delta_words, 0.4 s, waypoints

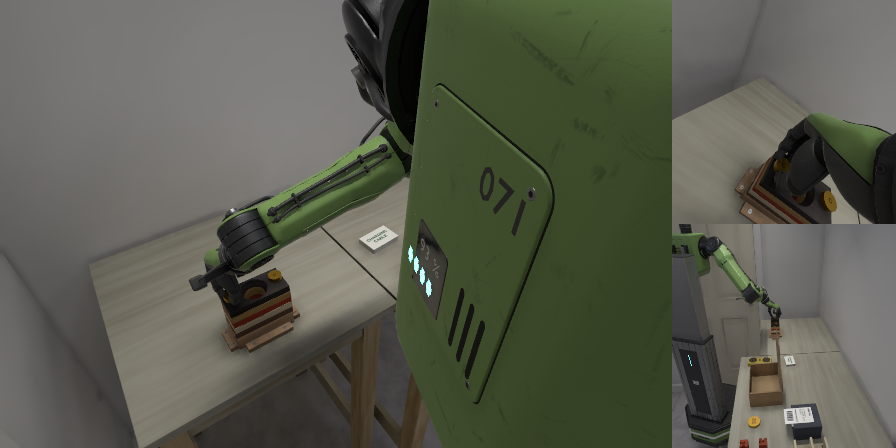R -203 563 506, 0 100 0, -61 0 80, 16, tips 13 33 123, 24 62 124, 6 65 125, -11 44 55. Base. Camera 686, -1 62 78, 100 2 0

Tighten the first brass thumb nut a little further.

R left 1 away 1 cw 8 close 15t511524490i497489496m500486494r500500500 B500500500
